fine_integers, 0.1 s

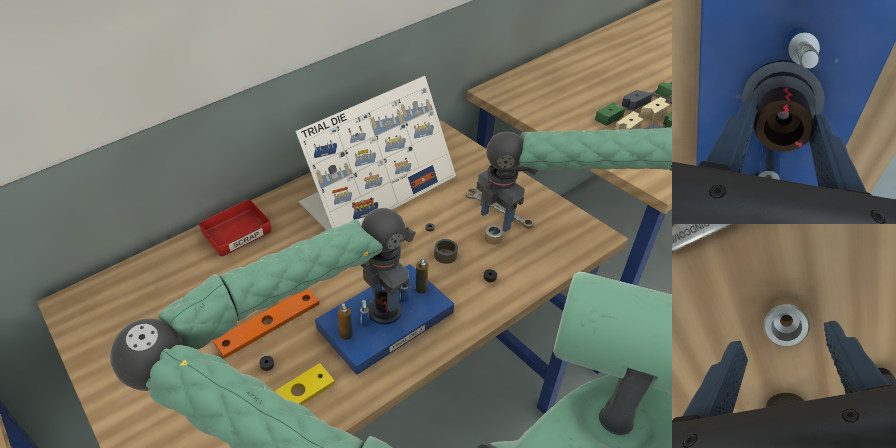R 712 -306 71, 0 0 -100, -99 -17 -1, 64. L 605 67 82, 0 0 -100, -98 -17 0, 44. Base. Camera -199 480 1147, 68 -27 -68, -42 -91 -7
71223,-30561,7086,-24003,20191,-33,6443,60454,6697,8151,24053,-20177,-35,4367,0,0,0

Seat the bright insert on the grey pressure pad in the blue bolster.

71057,-30530,4700,-24001,20184,-21,6443,60476,6653,10612,24060,-20179,-14,3358,0,5,-1
